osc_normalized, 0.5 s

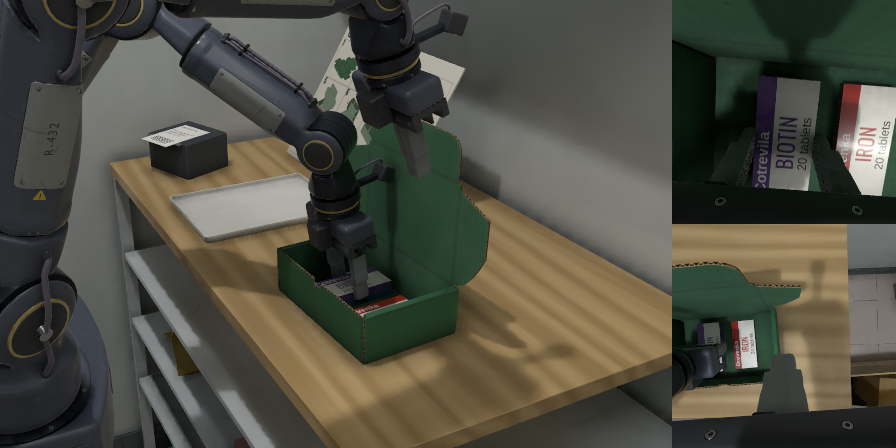R 528 -238 1070, 34 2 -94, 7 -100 0, 0. L 534 -65 830, 17 2 -98, 6 -100 0, 50. Base. Camera 17 -1002 1411, 42 80 -42, 89 -46 0

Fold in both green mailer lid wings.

[0.347, 0.462, 0.197, 0.000, 0.000, 0.000, 0.99, -0.021, 0.072, 0.570, 0.000, -0.001, -0.015, 0.11, 0.000, 0.000, 0.000]
